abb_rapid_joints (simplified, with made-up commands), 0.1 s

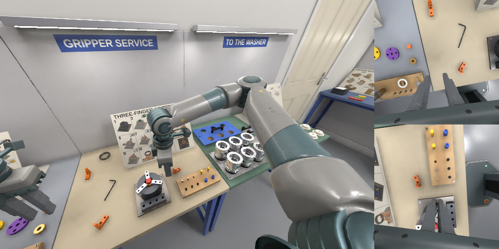R joints 101 31 -99 126 -85 82 19, 463 -96 118, 0 -1 -100, -97 25 -1, 7. L joints 106 61 -98 130 -81 89 -114, 459 295 161, 1 0 -100, -5 -100 0, 34. Torso joints 662. Base. Camera 136 -35 586, 75 -34 -57, -41 -91 0
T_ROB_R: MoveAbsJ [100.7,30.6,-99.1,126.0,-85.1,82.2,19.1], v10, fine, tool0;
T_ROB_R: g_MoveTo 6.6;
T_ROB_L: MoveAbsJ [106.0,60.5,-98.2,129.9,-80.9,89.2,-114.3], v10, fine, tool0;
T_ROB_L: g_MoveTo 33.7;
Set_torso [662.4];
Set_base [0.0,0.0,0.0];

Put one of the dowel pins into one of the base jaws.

T_ROB_R: MoveAbsJ [100.3,23.6,-98.1,121.9,-84.5,82.0,22.0], v300, fine, tool0;
T_ROB_R: g_MoveTo 0.0;
T_ROB_L: MoveAbsJ [105.8,60.6,-98.3,130.0,-81.1,89.0,-114.3], v10, fine, tool0;
Set_torso [664.3];
Set_base [0.0,-0.1,0.0];
